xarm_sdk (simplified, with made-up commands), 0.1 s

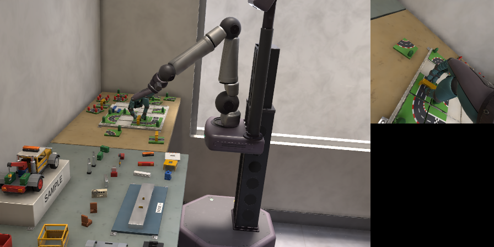R 465 133 52, 3 1 -100, 100 3 3, 19, tips 15 30 125, 24 63 126, 6 65 126, -10 42 61, -22 40 56. Base. Camera 197 1762 623, 3 -94 -34, -100 -6 6
arm.set_servo_cartesian([465.2, 133.2, 52.5, 178.4, -0.4, 91.5])
arm.set_gripper_position(173)
arm.move_thumb(14.6, 29.5, 124.7)
arm.move_index(23.6, 63.4, 125.8)
arm.move_middle(6.4, 64.6, 125.7)
arm.move_ring(-10.2, 41.5, 60.6)
arm.move_little(-22.0, 39.9, 55.5)
base.move(0.0, 0.0, 0.0)

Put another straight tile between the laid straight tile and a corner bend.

arm.set_servo_cartesian([461.8, 138.4, 65.8, 178.4, -0.3, 91.5])
arm.move_thumb(14.7, 29.9, 124.9)
arm.move_index(23.7, 63.7, 124.7)
arm.move_middle(6.4, 64.7, 125.7)
arm.move_ring(-10.2, 39.5, 64.6)
arm.move_little(-21.0, 39.9, 57.5)
base.move(0.0, -0.1, 0.0)
